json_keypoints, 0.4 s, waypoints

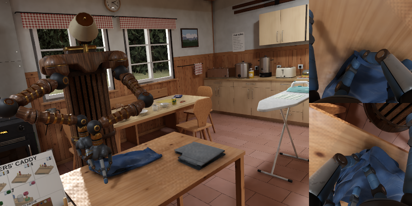R 350 -193 847, 1 4 -100, 25 97 4, 0, tips 0 -9 180, 123 0 174, 0 11 179, -123 0 173. L 570 -180 848, 2 4 -100, -26 -96 -5, 1, tips 0 10 179, 126 0 173, -1 -10 178, -125 0 173. Base. Camera 1796 -565 1481, -82 53 -20, 56 82 -10
{"right": {"points": [348.7, -197.7, 967.3, 347.6, -202.9, 847.0, 352.7, -183.4, 847.8], "thumb": [0.0, -9.0, 179.8], "index": [123.2, 0.1, 173.5], "middle": [0.2, 10.8, 178.8], "ring": [-123.3, 0.0, 173.5]}, "left": {"points": [567.9, -184.9, 967.7, 567.5, -189.8, 847.3, 572.9, -169.8, 848.3], "thumb": [0.0, 10.3, 179.0], "index": [126.1, 0.3, 172.6], "middle": [-1.2, -10.0, 178.2], "ring": [-125.0, -0.2, 172.8]}, "base": [0.0, 0.0, 0.000]}

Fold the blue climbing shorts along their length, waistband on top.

{"right": {"points": [350.3, -191.9, 982.3, 347.7, -202.4, 862.4, 352.7, -183.0, 862.2], "thumb": [0.0, 25.5, 154.0], "index": [115.5, 0.1, 176.8], "middle": [0.0, -32.5, 141.0], "ring": [-115.3, 0.0, 176.8]}, "left": {"points": [569.6, -180.5, 982.1, 567.7, -189.8, 862.1, 573.0, -170.5, 862.2], "thumb": [0.0, -22.0, 153.9], "index": [120.2, 0.3, 175.1], "middle": [-0.2, 32.0, 141.2], "ring": [-117.0, -0.2, 176.5]}}
